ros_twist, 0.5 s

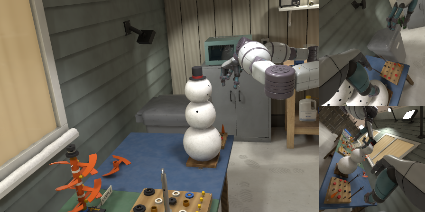R 718 -344 356, 46 32 -83, 33 80 49, 78, tips 21 9 153, 30 107 154, 6 107 154. L 702 -17 394, 10 10 -99, -82 58 -3, 42, tips 21 -12 154, 21 -96 155, 8 -54 93. Base. Camera 484 1828 914, 31 -90 -32, -95 -30 -10

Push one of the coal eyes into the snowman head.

right_twist: {linear: {x: 0.000, y: 0.000, z: 0.000}, angular: {x: 0.00, y: 0.00, z: 0.00}}
right_gripper: {position: 0.078}
right_thumb: {thumb_x: 0.000, thumb_y: 0.000, thumb_z: 0.000}
right_index: {index_x: 0.000, index_y: 0.000, index_z: 0.000}
right_middle: {middle_x: 0.000, middle_y: 0.000, middle_z: 0.000}
left_twist: {linear: {x: 0.045, y: -0.129, z: -0.196}, angular: {x: 0.12, y: -0.11, z: -0.28}}
left_gripper: {position: 0.019}
left_thumb: {thumb_x: 0.000, thumb_y: -0.031, thumb_z: 0.000}
left_index: {index_x: 0.002, index_y: 0.019, index_z: 0.000}
left_middle: {middle_x: 0.000, middle_y: 0.000, middle_z: 0.000}
cmd_vel: {linear: {x: 0.000, y: 0.000}, angular: {z: 0.000}}
